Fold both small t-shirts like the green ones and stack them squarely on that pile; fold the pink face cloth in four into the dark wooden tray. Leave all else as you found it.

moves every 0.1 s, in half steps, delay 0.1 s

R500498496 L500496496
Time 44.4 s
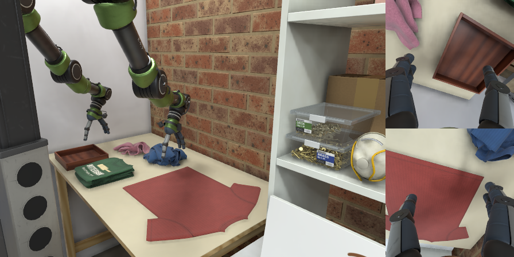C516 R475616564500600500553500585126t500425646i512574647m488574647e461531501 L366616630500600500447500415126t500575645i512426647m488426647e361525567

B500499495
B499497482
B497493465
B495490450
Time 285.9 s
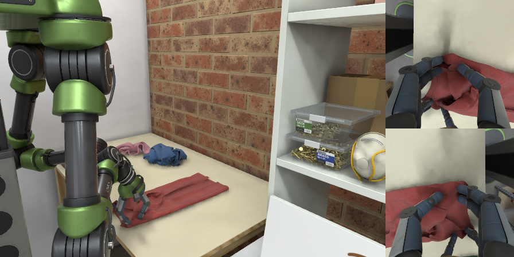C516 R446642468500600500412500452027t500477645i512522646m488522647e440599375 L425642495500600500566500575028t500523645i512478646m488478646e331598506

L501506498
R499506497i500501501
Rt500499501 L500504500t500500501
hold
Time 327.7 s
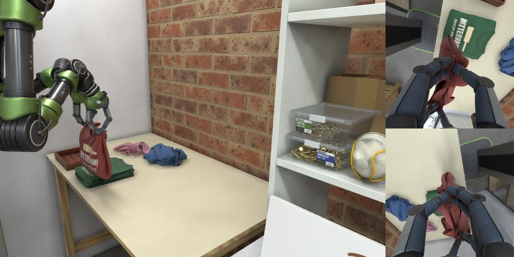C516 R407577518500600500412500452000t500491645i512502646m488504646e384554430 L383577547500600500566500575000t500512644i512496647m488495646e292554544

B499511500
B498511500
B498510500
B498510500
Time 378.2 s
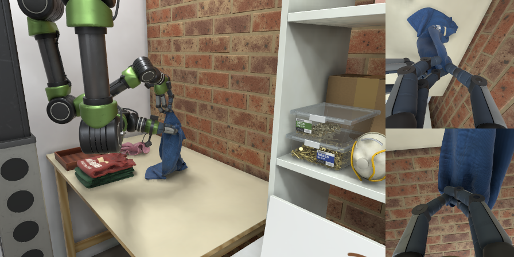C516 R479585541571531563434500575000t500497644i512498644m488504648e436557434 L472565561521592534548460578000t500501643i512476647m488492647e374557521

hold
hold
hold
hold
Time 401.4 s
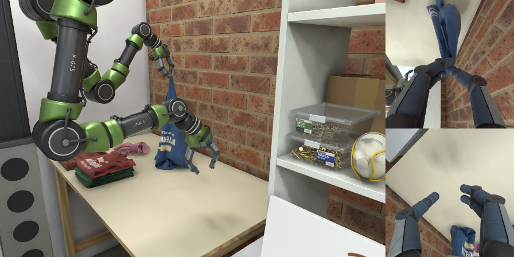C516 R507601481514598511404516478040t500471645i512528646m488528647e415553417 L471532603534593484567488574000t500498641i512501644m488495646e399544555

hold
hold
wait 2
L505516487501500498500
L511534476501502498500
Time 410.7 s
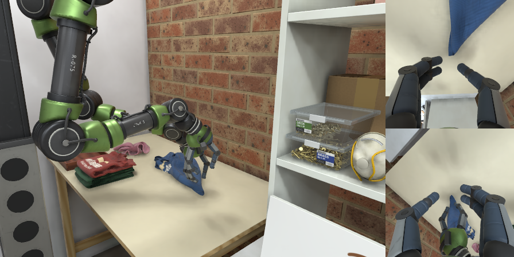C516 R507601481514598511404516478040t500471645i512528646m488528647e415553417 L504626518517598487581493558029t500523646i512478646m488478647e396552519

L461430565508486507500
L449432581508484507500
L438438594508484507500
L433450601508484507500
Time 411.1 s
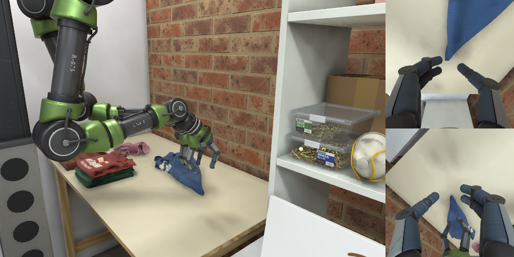C516 R507601481514598511404516478040t500471645i512528646m488528647e415553417 L498615529514599493576494564029t500523646i512478646m488478647e391554520

L434462604508484507500
L436472598508486507500
L440480593509488505500
L444484588509490505500
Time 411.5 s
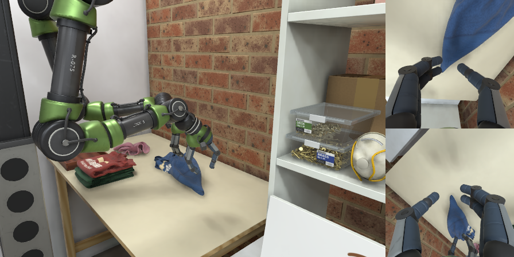C516 R507601481514598511404516478040t500471645i512528646m488528647e415553417 L487609545511599498571494570029t500523646i512478646m488478647e384555522

L446490582509490505500
L451492576507492505500
L455494569508494503500
L460496562506494502500
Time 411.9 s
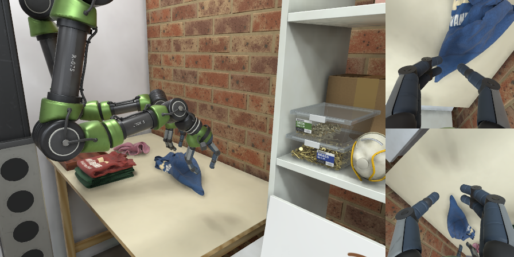C516 R507601481514598511404516478040t500471645i512528646m488528647e415553417 L479608559508600502567493573029t500523646i512478646m488478647e379556523

L465496555506496502500
L475496538
hold
hold
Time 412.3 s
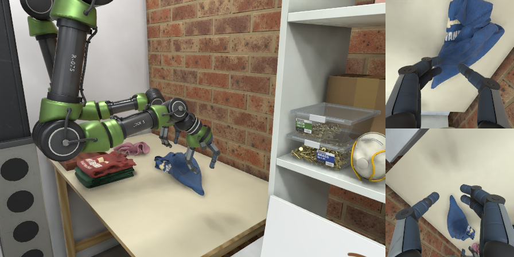C516 R507601481514598511404516478040t500471645i512528646m488528647e415553417 L474607567507600505566491575029t500523646i512478646m488478647e376556524

hold
hold
L498508478507500494500
L498518454511502487500
L496530430518504479500
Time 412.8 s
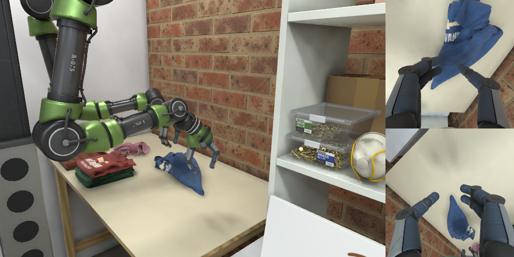C516 R507601481514598511404516478040t500471645i512528646m488528647e415553417 L474607567508600506566490575029t500523646i512478646m488478647e376557523

L497540416523504472500
L498552406527506467500
L499564404530506466500
L502572409530506466500
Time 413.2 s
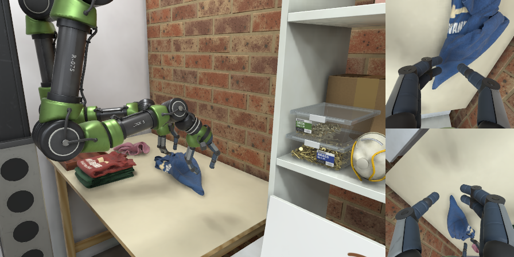C516 R507601481514598511404516478040t500471645i512528646m488528647e415553417 L473612557518597516565476572029t500523646i512478646m488478647e365557520

L503576418527506467500
L503570433524506470500
L503562446520506475500
L502540465513504483500
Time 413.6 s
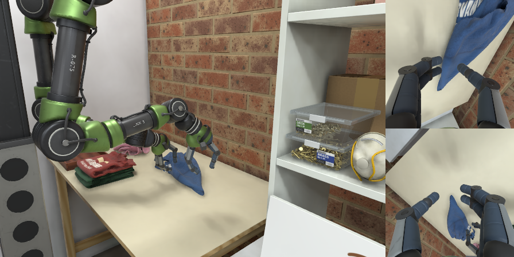C516 R507601481514598511404516478040t500471645i512528646m488528647e415553417 L474625542537587532560451563029t500523646i512478646m488478647e362557521

hold
hold
L499500497501500498500
hold
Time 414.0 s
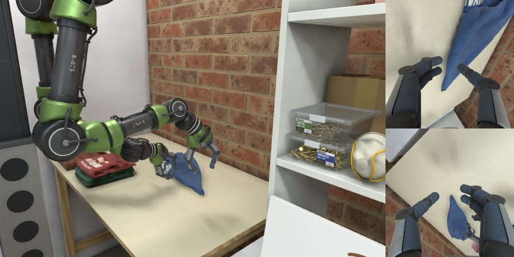C516 R507601481514598511404516478040t500471645i512528646m488528647e415553417 L475630538544582536557443559029t500523646i512478646m488478647e364557521

hold
hold
L504504508499502502500
L510510514499504502500
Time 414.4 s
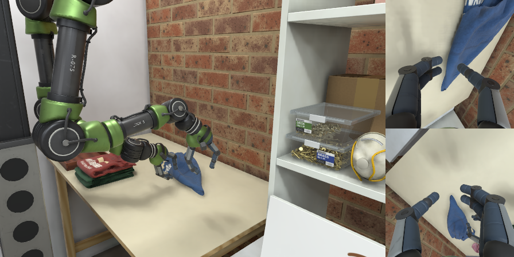C516 R507601481514598511404516478040t500471645i512528646m488528647e415553417 L475630538544582536557443559029t500523646i512478646m488478647e364557521

L515518523499504504500
L518524526498504506500
L522528532498504506500
L527530531497504508500
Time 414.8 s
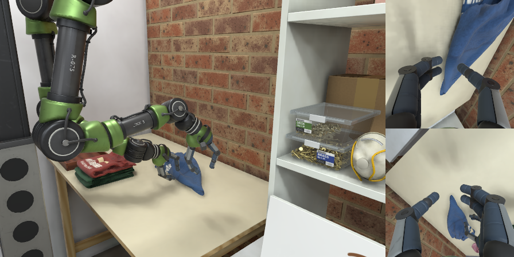C516 R507601481514598511404516478040t500471645i512528646m488528647e415553417 L477633541543583535559445559029t500523646i512478646m488478647e366557520

L525530531495502507500
L524528528
L521526525496500505500
L518520520
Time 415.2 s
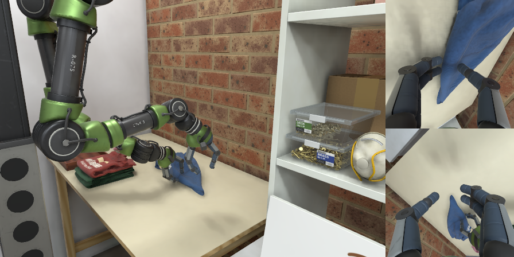C516 R507601481514598511404516478040t500471645i512528646m488528647e415553417 L482639546541586532562448559029t500523646i512478646m488478647e373557520

L510514512497500503500
hold
hold
hold
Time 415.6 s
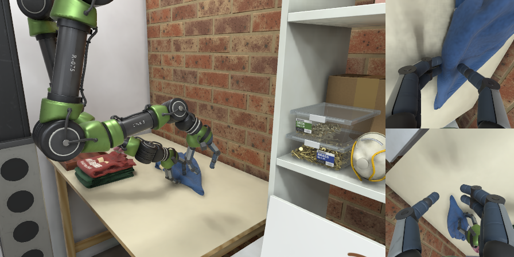C516 R507601481514598511404516478040t500471645i512528646m488528647e415553417 L484641548539587531563450560029t500523646i512478646m488478647e377556520

hold
L499498497t500495500i500504500m500505500
L497498497
L495498496t500495500m500505500
L493500495t500495500i500504500m500505500
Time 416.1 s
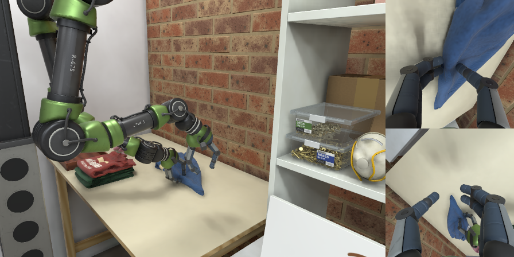C516 R507601481514598511404516478040t500471645i512528646m488528647e415553417 L484641548539587531563450560021t500519646i512481646m488481647e377556520

L493500495t500495500i500504500m500505500
L493498495t500495500i500504500m500505500
L493498495t500495500i500504500m500505500
L493498495t500495500i500504500m500505500
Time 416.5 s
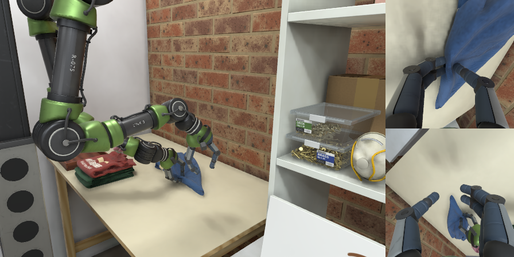C516 R507601481514598511404516478040t500471645i512528646m488528647e415553417 L483641547539587531563450560011t500514646i512485646m488486647e377556520

Lt500495500i500504500m500505500
L495498496t500494500i500504500m500505500
Lt500494500i500504500m500505500
Lt500494500i500504501m500506500
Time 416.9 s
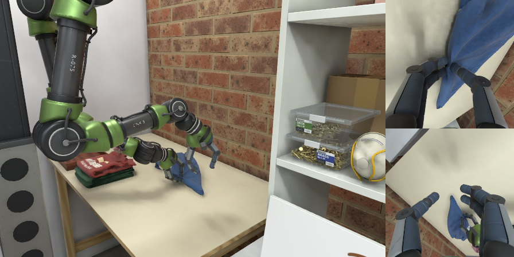C516 R507601481514598511404516478040t500471645i512528646m488528647e415553417 L482641547539587531563450560002t500509646i512489646m488491647e376557520

Lt500493499i500505500m500506499
Li500506500m500507499
Lt500497499i500507499
Li500507499m500503498
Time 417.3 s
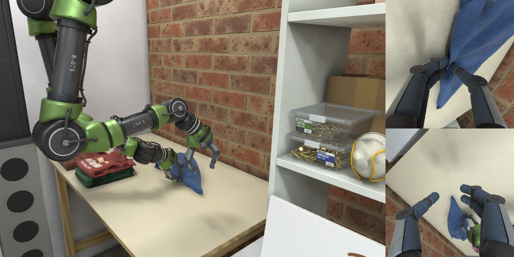C516 R507601481514598511404516478040t500471645i512528646m488528647e415553417 L482641547539587531563450560000t500506647i512492648m488493648e376557520

Lt500496498m500504498
Lt500483492i500511495m500513494
Lt500473484i500520489m500522489
Lt500465476i500526484m500528484
hold
hold
Lt500467477
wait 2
L498486499
L498470499
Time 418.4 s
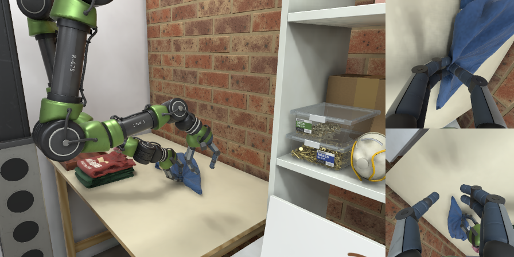C516 R507601481514598511404516478040t500471645i512528646m488528647e415553417 L482641547539587531563450560000t500505646i512494647m488496647e376557520

L497452501
L497438501503502499500
L496426505503500499500
L498418506
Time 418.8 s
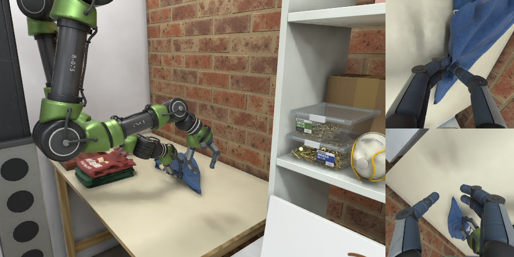C516 R507601481514598511404516478040t500471645i512528646m488528647e415553417 L482635547539587531563450559000t500505646i512494647m488496647e372557520

L498416510498498499500
L498418510498496499500
L498428512
L498440510499496497500
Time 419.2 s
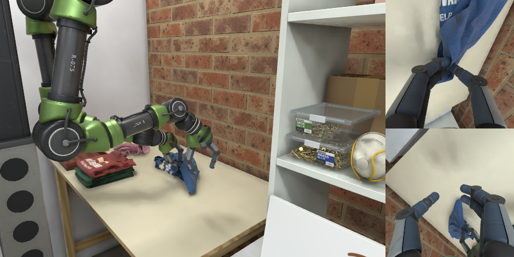C516 R507601481514598511404516478040t500471645i512528646m488528647e415553417 L482622548539587531562450560000t500505646i512494647m488496647e367557520

L497458508
hold
L497490501
hold
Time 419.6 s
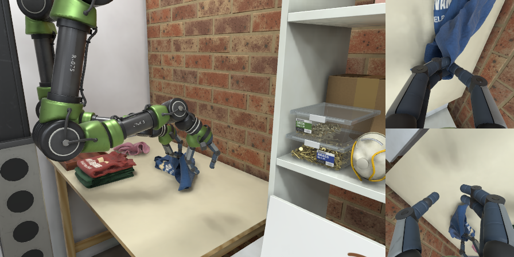C516 R507601481514598511404516478040t500471645i512528646m488528647e415553417 L482614550540586531561450561000t500505646i512494647m488496647e365557520

hold
hold
L498498499
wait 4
R486506516501496498500t500504500i500496500m500494499 L504480508499498502500
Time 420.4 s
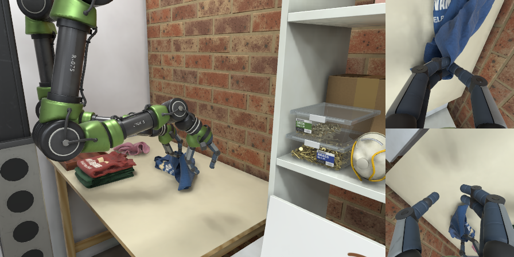C516 R507601481514598511404516478040t500471645i512528646m488528647e415553417 L482614550540586531561450561000t500505646i512494647m488496647e365557520

R473514533502494494500 L508462518497498501500
R459522549505492491500t500504500i500496500 L515444529497498503500
R453526559507492488500i500499500m500498500 L517434536495496502500
R445532569509490486500t500512497i500491498m500491498 L518424543
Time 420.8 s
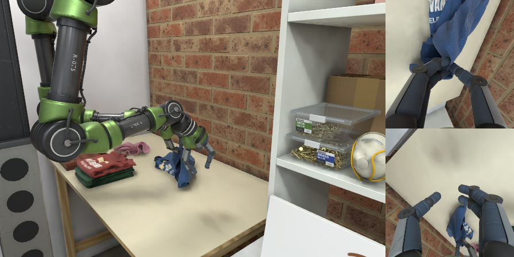C516 R503603487517598513405520475032t500475645i512524646m488523646e416553415 L484608553538587530561451563000t500505646i512494647m488496647e366557520

R439538580509488486500t500503500i500498500m500498500 L520420550497496501500
R431544588509488486500t500512496i500490497m500491497 L522418557497496501500
R429546593507488486500t500496501i500502501m500503501 L524418562497496501500
R431546594507488486500 L523422566498496499500
